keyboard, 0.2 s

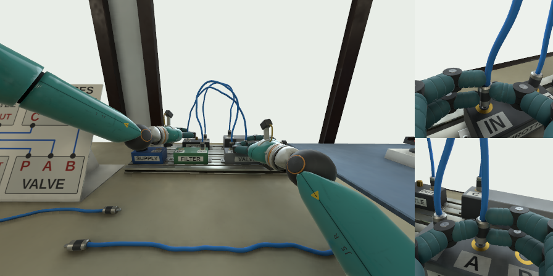R 127 147 450, -22 10 97, 96 -15 24, 6, tips 0 -14 129, 12 9 131, -12 9 131. L -80 148 575, 46 17 87, 88 -1 -47, 5, tips 0 13 129, 12 -6 131, -12 -11 130. Base. Camera 233, 0 28 96, 100 0 0

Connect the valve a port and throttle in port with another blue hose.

R> x6 L> f3 s1 x5
